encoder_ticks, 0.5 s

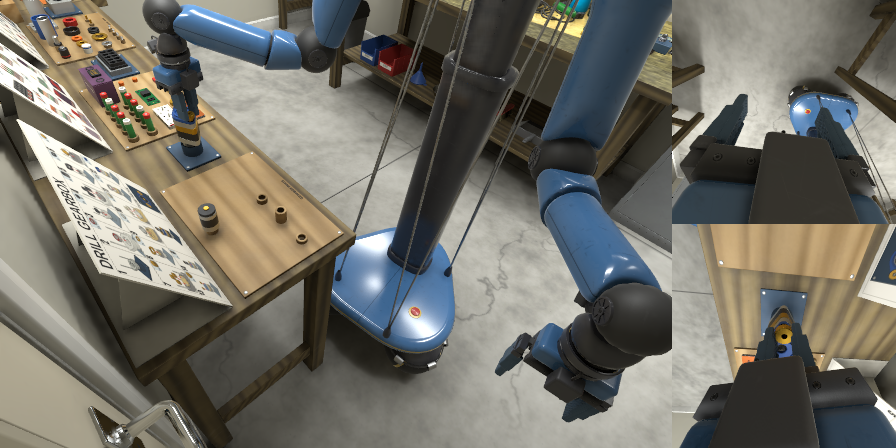R joints 44 13 96 0 -109 -139, 390 -514 952, 0 0 -100, 100 9 0, 22. L joints 25 14 90 0 -104 -25, 476 404 924, 0 0 -100, 0 -100 0, 94. Torso joints 788. Base. Camera 832 242 1484, -56 -36 -75, -61 79 7
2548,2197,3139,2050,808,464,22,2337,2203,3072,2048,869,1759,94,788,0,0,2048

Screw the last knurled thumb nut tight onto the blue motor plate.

2548,2195,3140,2049,810,1235,11,2336,2203,3071,2048,869,1760,94,788,0,0,2048
